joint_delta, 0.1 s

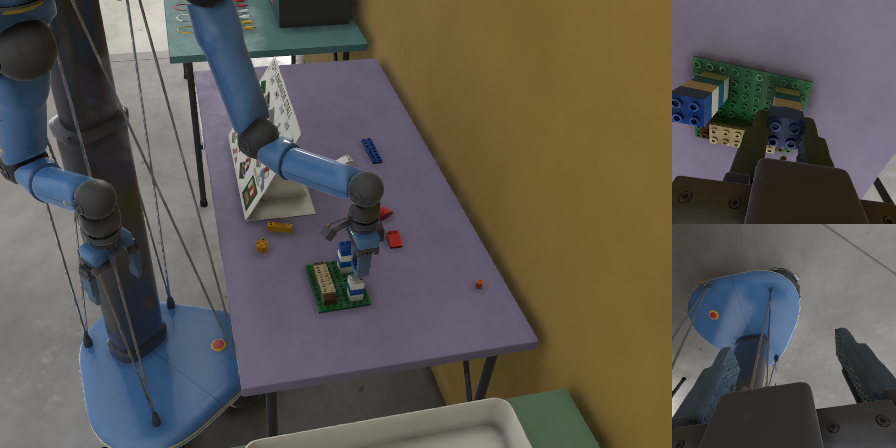R joints 6 -32 143 0 -111 -6, 229 -231 929, 0 0 -100, 0 -100 0, 94. L joints -2 18 82 -1 -100 56, 546 201 863, 0 1 -100, 81 -59 0, 31. Torso joints 737. Base. Camera 1178 -771 1969, -45 62 -65, 79 62 4

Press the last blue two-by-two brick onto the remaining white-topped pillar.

R500500500500500500500 L492495503505504494469 B500500500
